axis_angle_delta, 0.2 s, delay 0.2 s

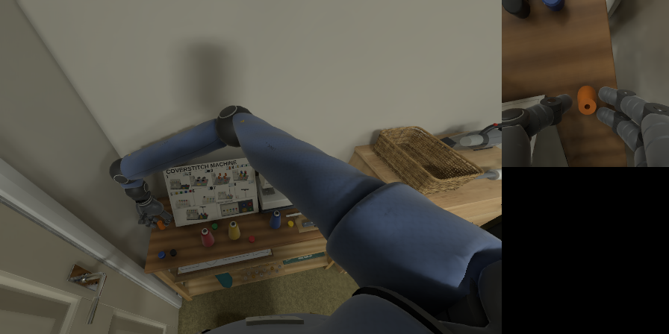R 666 310 46, 0 0 -100, 28 96 0, 34, tips 0 -29 177, 15 27 178, -15 27 178. Base. Camera 138 -18 879, 68 -15 -71, -22 -98 0

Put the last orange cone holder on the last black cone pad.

position: -0.1 0.0 -0.6; rotation: 0.58 -0.81 0.11 0.1; gripper: 3.4; thumb: 0.0 0.0 0.0; index: 0.0 0.0 0.0; middle: 0.0 0.0 0.0
base: 0.0 0.0 0.0
